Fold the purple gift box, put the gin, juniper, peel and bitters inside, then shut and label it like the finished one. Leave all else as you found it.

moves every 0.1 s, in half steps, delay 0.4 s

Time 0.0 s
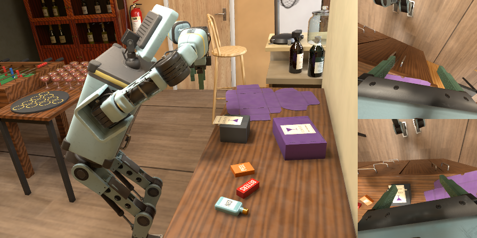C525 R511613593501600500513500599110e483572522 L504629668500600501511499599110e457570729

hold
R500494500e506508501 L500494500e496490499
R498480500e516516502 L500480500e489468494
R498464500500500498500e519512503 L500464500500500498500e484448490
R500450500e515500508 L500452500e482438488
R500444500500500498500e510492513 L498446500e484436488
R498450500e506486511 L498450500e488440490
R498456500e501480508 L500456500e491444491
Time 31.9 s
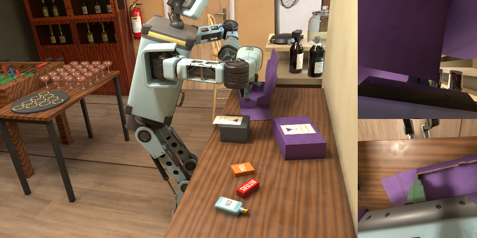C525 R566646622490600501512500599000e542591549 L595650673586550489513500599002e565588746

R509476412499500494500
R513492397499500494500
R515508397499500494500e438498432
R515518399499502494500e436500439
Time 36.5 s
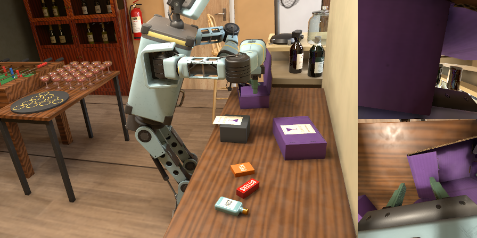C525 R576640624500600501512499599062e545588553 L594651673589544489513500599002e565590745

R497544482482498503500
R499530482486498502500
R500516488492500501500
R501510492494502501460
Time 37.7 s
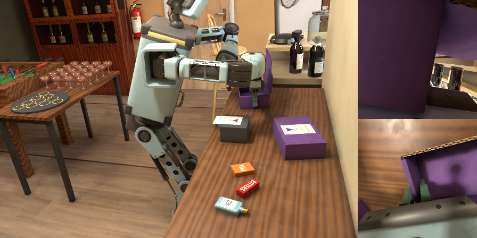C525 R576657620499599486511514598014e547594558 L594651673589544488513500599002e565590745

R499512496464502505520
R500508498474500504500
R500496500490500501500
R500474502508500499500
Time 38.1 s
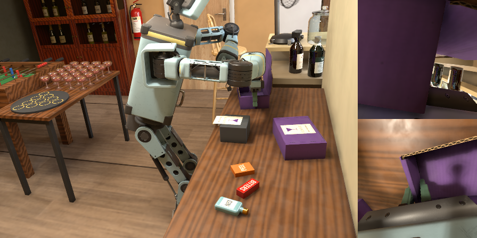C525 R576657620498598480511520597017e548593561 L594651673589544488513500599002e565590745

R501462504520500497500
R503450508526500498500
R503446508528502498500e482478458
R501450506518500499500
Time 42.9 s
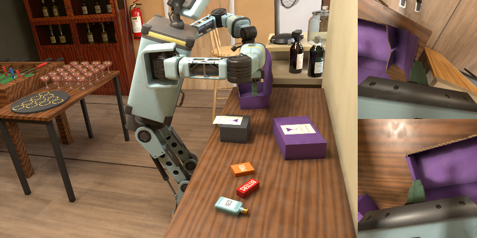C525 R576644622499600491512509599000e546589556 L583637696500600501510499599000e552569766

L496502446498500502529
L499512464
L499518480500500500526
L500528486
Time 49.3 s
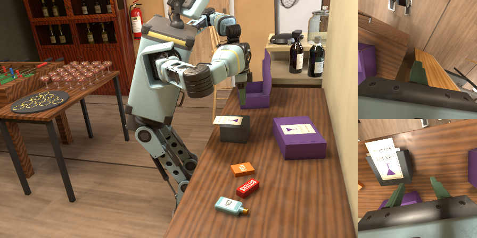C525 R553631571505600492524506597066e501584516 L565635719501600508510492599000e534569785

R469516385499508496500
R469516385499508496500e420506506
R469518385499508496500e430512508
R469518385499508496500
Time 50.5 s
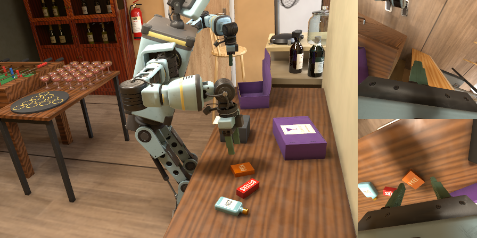C525 R531642494513599492541502591066e448589514 L562634726501600509510491599000e527573790

R472518391499508496500
R477512400499506496500
R485512436
R496504470498502500500
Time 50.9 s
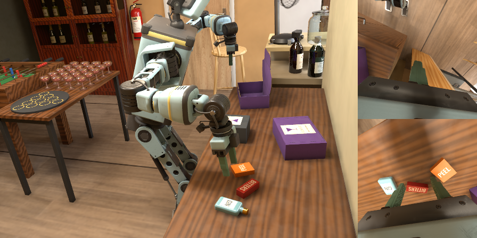C525 R523646468516598491546501589066e448590514 L562634726501600509510491599000e527573790

R501500492
hold
hold
L500500500
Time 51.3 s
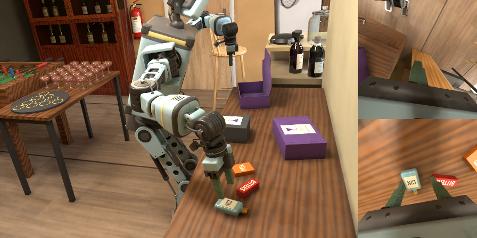C525 R517649448518598490550500587066e457590512 L562635726501600509510491599000e527573790

hold
hold
L498500502
hold
hold
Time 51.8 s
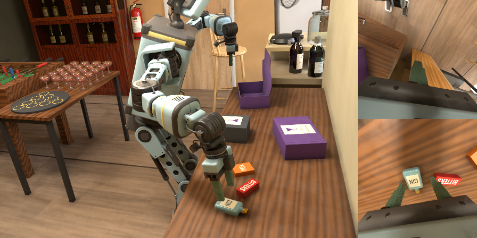C525 R517649447518598489550500587066e457590512 L562635726501600509510491599000e527573790

hold
R504512483500502498500
R508524471502504498500
R505536477
R503542490500502500496
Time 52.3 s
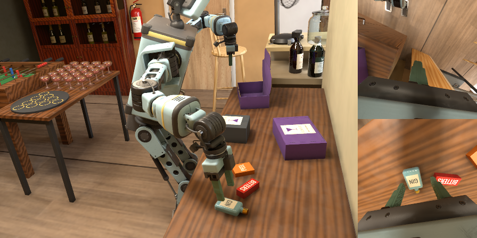C525 R517649447518598489550500587066e457590512 L562635727501600509510491599000e526573790

R498536498
R498524500498500500496
R500512500
R500504500500500500496
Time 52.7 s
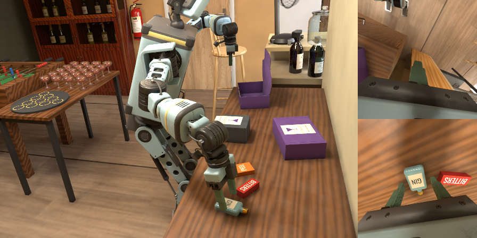C525 R518655443518598490552499586066e463590511 L562635727501600509510491599000e526573790

hold
R500500500500500500496
hold
R500500500500500500496
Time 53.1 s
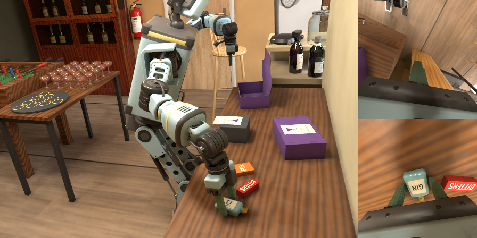C525 R518660443518598489552500585054e465591511 L562635727501600509510491599000e526573790

hold
hold
hold
R500484500
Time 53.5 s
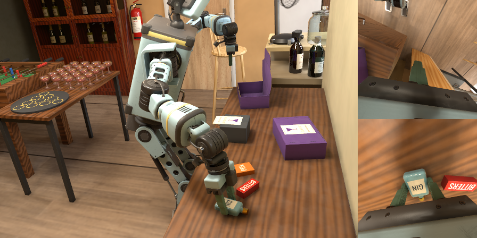C525 R518660443518598489552500585050e465591511 L562635727501600509510491599000e527573790

R503466506
R508444527500498500500
R514430553500496500500
R522444582500494500500
R527470603500494500500e447506510 L500500500
R529484615502494500500e455506511
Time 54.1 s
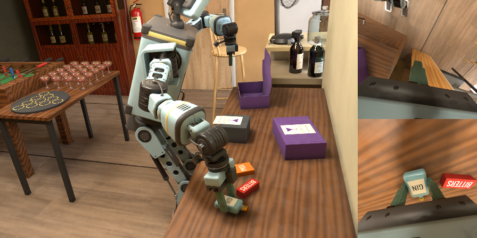C525 R518656443518598489552500585050e463590511 L562635727501600509510491599000e527573790

R532486621502494500500e467504509
R532484623502492500500e475502508
R532484623502492500500e486502504
R534484622502492500500e498500500
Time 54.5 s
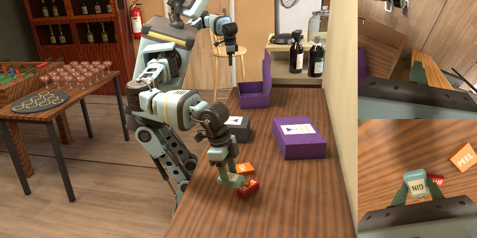C525 R523645460518598489549501587050e452590513 L562635727500600509510491599000e527573790

R534486622502492500500e508500497
R532488625502492500500
R532486623502494500500
R532486623502494502500
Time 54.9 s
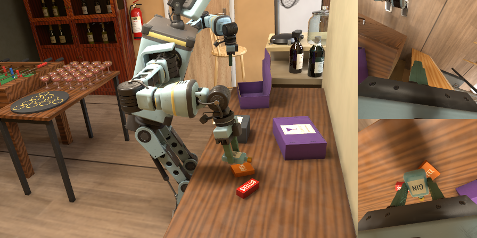C525 R531641489519598490544501590050e446591515 L562634727501600509510491599000e527573790

R534484622502492502500
R532486621502492500500
R532484621502492500500
R532484621502492500500
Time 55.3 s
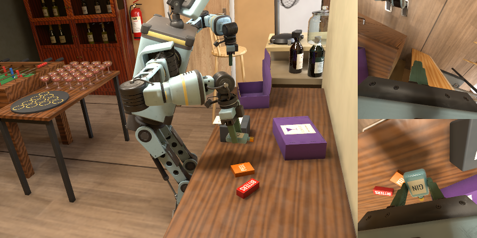C525 R537638512520598491540501592050e449590514 L562635726501600509510491599000e527572790

R532484621502492500500
R532484621500494500500
R532484621500494500500e623486514
R532484621502492500500e628480530
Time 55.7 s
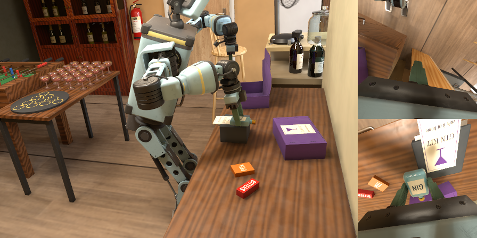C525 R544635539520598492535500594050e463588511 L562634726501600509510491599000e527572790

R532484619502492500500e628478544
R532490621502492500500e627480556
R534502620500494500500e628486570
R534508620500494500500e619490580
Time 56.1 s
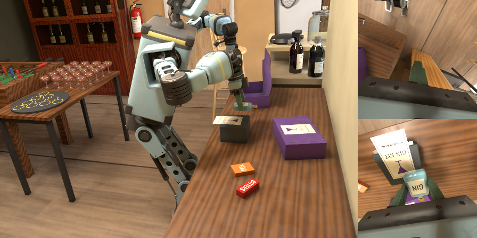C525 R552631565520598493530500596050e488586512 L562635726501600509510491599000e527573790

R534510620502492500500e606492588
R532516621502492500500e596500593
R532516621502492500500e585502599
R532514621500492500500e576502606
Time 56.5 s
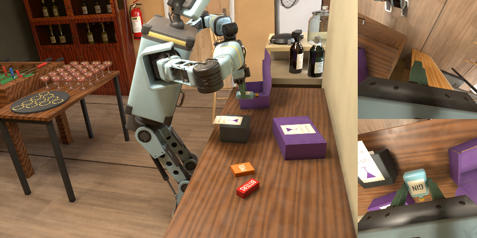C525 R560630595521598494524500597050e523581529 L562634726500600509510491599000e527573790

R532514621500492498500e565504610
R532516621500492500500e555508611
R534512620502492500500e543506613
R533516614502494500500e532510609 L500500500
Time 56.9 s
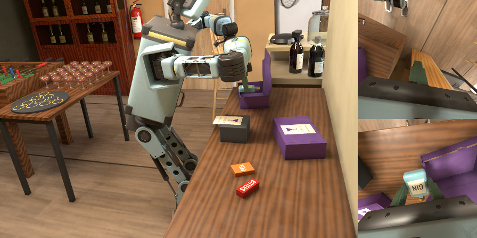C525 R566633618520598496519500598050e539581545 L562635727500600509510491599000e527573790

R532512607502494498500e523508602
R521508574
R511504535
R505498509500498498500
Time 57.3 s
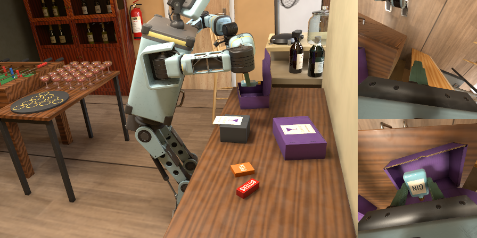C525 R574636648520598497513500599050e553583576 L562634727501600509510491599000e527573790

R502500500500498500500
hold
hold
R500544498
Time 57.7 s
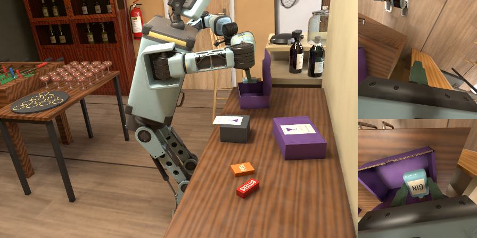C525 R578638662521598498511500599050e555584586 L562634727500600509510491599000e527573790

R500588498
R500592498
R500566500e498532502
R498544500e498518502
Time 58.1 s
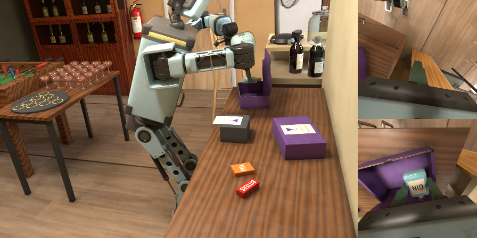C525 R578638662521598498510500599050e555584586 L562634727501600509510491599000e527573790

R498526500500500500510e498512502
R500514500500500500505e500506500
hold
hold
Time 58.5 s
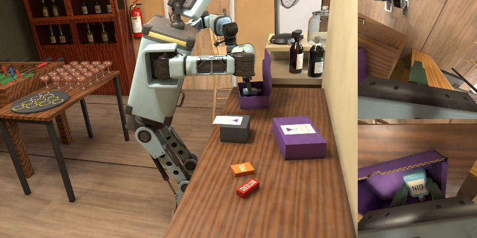C525 R579656661521598498510500599050e555593587 L562634726501600509510491599000e527573790

hold
hold
R500470500
R499444492
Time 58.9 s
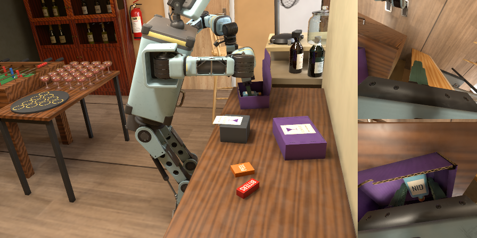C525 R579659661521598498510500599055e555595587 L562634727500600509510491599000e527573790

R490442459500506500500
R479454422500512500500
R474458405500516500500e481472412
R474458403500516502511e475470411
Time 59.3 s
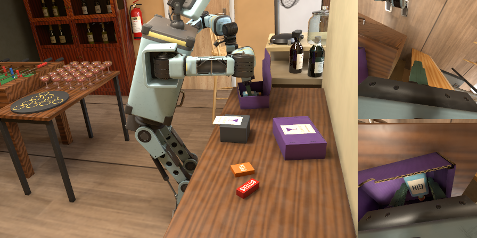C525 R579655661521598498510500599055e555592586 L562634727500600509510491599000e527573790

R474458403500516502500e469472412
R474462405498514502500
R477462410498514500500
R478466418498514500500
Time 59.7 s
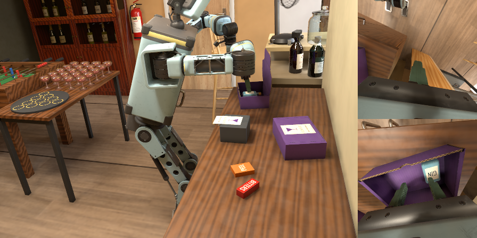C525 R574644645521598496519499598055e551585568 L562634726501600509510491599000e527573790

R484478446
R494488475500504500500
R499496494
hold
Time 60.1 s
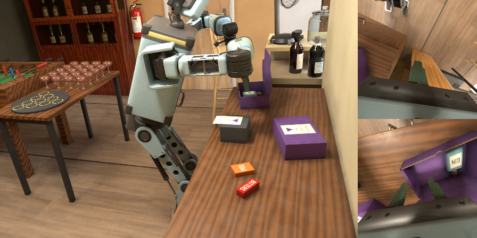C525 R568636625520598494530500595055e542582550 L562634727501600509510491599000e527573790

hold
hold
hold
hold
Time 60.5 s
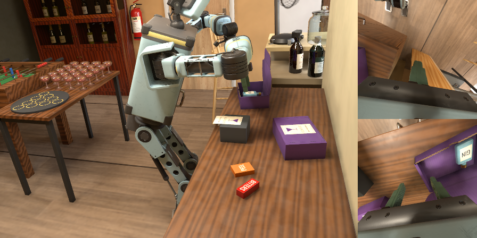C525 R567633619520598494533499594066e540581547 L562634727501600509510491599000e527573790

B500498500
B499494499
B498488498
B498481497
B497475497
B497471496
